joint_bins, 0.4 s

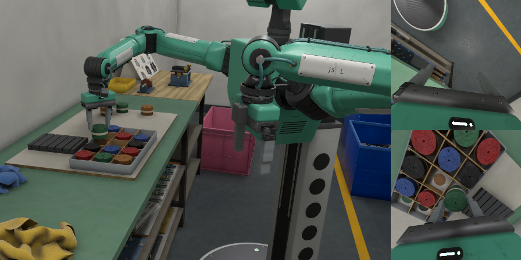R joints 100 46 -105 101 -85 81 -54, 597 -239 108, 0 0 -100, 95 31 0, 56. L joints 31 108 -16 126 113 -94 30, 357 467 268, 0 0 -100, 0 100 0, 110. Torso joints 571. Base. Camera 725 1153 594, -32 -89 -34, -95 32 5

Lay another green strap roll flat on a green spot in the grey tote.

127 127 128 127 127 127 128 106 128 128 128 128 128 128 128 255 128 128 128 128
